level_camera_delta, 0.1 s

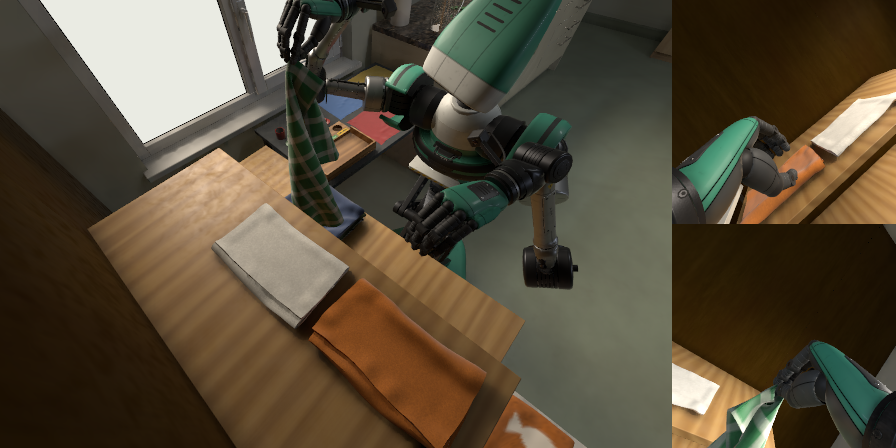R -101 290 614, -53 67 -52, -48 -74 -47, 0, tips 13 39 125, 22 48 125, 5 50 126, -13 47 122, -28 48 109. L 117 434 275, -57 76 -30, 67 65 37, 28, tips 15 -25 124, 21 -68 125, 4 -68 126, -13 -69 121, -27 -71 109. Base. Camera 949, -5 81 58, 100 6 0

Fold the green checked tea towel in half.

R501500498500500500500t508546472i496475486m500486492r500500500l500501500 L500500499500500500501t500501500i500500500m500500500r500500500l500500500
